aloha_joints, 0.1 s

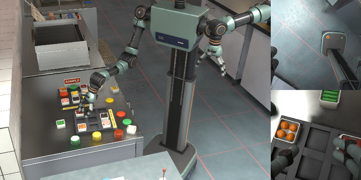R joints 21 5 75 -6 -71 115, 630 -314 78, 42 -18 -89, -43 -90 -1, 59, tips 0 -38 146, 12 38 147, -12 37 147. L joints 13 120 139 -60 77 -48, 314 327 442, 0 0 -100, 0 -100 0, 126, tips 0 75 145, 12 -74 147, -12 -74 147. Torso joints 890. Base. Camera 1735 737 1226, -71 -44 -55, -53 84 2
[0.223, 2.102, 2.425, -1.043, 1.341, -0.839, 1.00, 0.000, 0.075, 0.145, 0.012, -0.074, 0.147, -0.012, -0.074, 0.147, 0.370, 0.081, 1.311, -0.108, -1.245, 2.014, 0.46, 0.000, -0.038, 0.146, 0.012, 0.038, 0.147, -0.012, 0.037, 0.147, 0.890, 0.000, 0.000, 0.000]

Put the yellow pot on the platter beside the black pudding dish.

[0.224, 2.101, 2.426, -1.043, 1.342, -0.839, 1.00, 0.000, 0.075, 0.145, 0.012, -0.074, 0.147, -0.012, -0.074, 0.147, 0.386, 0.037, 1.284, -0.084, -1.186, 1.867, 0.47, 0.000, -0.038, 0.146, 0.012, 0.037, 0.147, -0.012, 0.037, 0.147, 0.890, 0.000, 0.000, 0.000]
